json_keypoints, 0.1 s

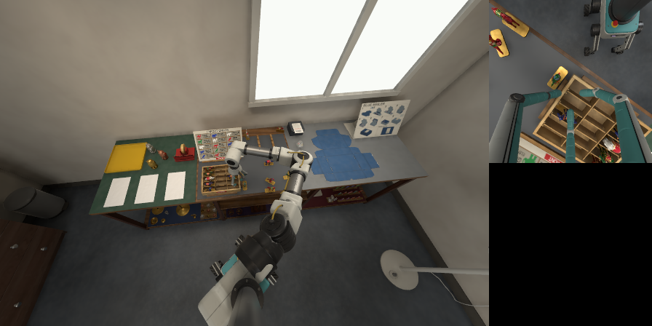R 435 -359 109, -2 -2 -100, 53 84 -3, 43, tips 0 -28 199, 25 14 200, -24 14 199. Base. Head -44 58. Camera 42 -58 1140, 38 -36 -85, -69 -72 0
{"arm": {"points": [438.0, -355.9, 228.9, 418.4, -385.4, 110.0, 452.2, -332.0, 108.0], "thumb": [0.0, -28.2, 199.5], "index": [24.6, 14.0, 199.8], "middle": [-23.9, 13.9, 199.2]}, "base": [0.0, 0.0, 0.000], "head": [-0.765, 1.013]}

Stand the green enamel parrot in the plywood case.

{"arm": {"points": [417.1, -383.0, 229.0, 392.5, -408.4, 110.0, 433.7, -359.9, 108.2], "thumb": [0.0, -28.8, 199.5], "index": [24.5, 14.0, 199.8], "middle": [-23.9, 13.6, 199.1]}, "base": [-0.1, 0.1, 0.000], "head": [-0.763, 1.013]}
